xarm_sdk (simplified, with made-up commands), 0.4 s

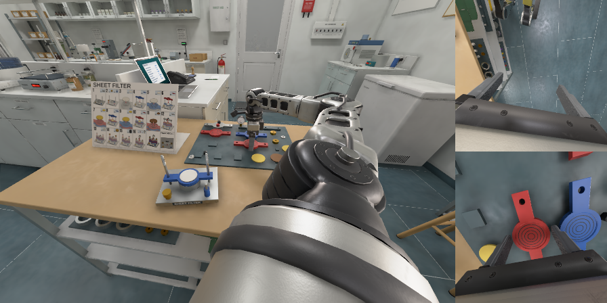R 265 -653 829, 0 0 -100, 37 -93 0, 80. L 406 224 1171, 0 0 -100, 0 100 0, 110. Base. Head -62 36. Camera 81 -77 1213, 38 -71 -59, -88 -47 0
right.set_servo_cartesian([264.9, -653.3, 829.5, 179.9, 0.0, 21.9])
right.set_gripper_position(620)
left.set_servo_cartesian([406.4, 223.9, 1171.3, -179.9, 0.0, -179.9])
left.set_gripper_position(850)
base.move(0.0, 0.0, 0.0)
head.move(-62.0, 36.1)

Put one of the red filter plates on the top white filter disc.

right.set_servo_cartesian([265.1, -653.4, 830.0, 179.8, -0.1, 21.8])
right.set_gripper_position(311)
left.set_servo_cartesian([406.2, 223.9, 1171.4, -179.9, -0.1, -179.9])
